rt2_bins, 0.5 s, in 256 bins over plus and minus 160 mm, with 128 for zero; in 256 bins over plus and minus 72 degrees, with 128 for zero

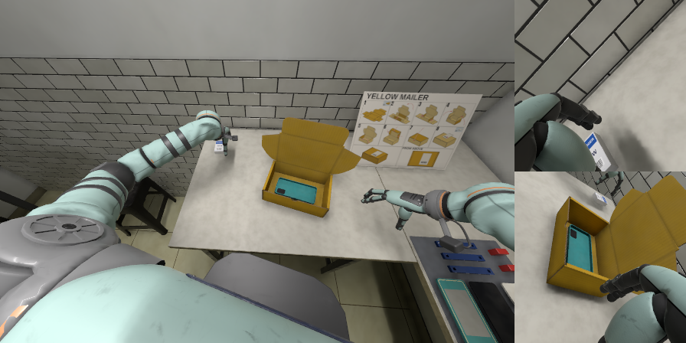R 377 -237 1005, 0 0 -100, 58 82 0, 81, tips 13 -10 103, 18 89 104, 3 89 105. L 547 318 942, 0 -4 -100, -96 -27 1, 81, tips 12 11 103, 17 -86 105, 3 -90 105. Base. Head 18 51. Camera 86 24 1460, 57 20 -80, 32 -95 -1

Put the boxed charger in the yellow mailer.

0 128 128 128 128 128 128 0 128 128 128 128 128 128 128 128 128 161 183 114 131 129 134 2 128 128 128 128 128 128 128 128 128 128 128 128 128 128
